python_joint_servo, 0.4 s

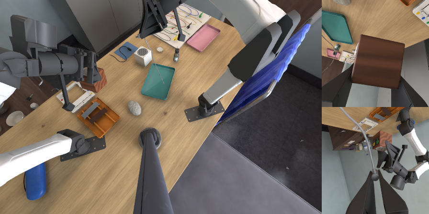R joints 19 -6 86 67 30 -48, 301 -79 1151, -2 91 -41, -100 1 6, 13. L joints 37 -30 114 55 90 2, 261 147 1057, 53 -40 -75, 58 81 -2, 70. Camera -105 -17 1471, 37 -12 -92, -30 -95 0
right.servo_j([0.328, -0.112, 1.492, 1.168, 0.518, -0.843])
right.gripper.move(0.013)
left.servo_j([0.648, -0.531, 1.993, 0.954, 1.577, 0.033])
left.gripper.move(0.070)

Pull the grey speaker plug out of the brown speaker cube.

right.servo_j([0.305, -0.115, 1.491, 1.207, 0.531, -0.869])
right.gripper.move(0.003)
left.servo_j([0.705, -0.513, 2.172, 0.711, 1.826, 0.216])
left.gripper.move(0.060)
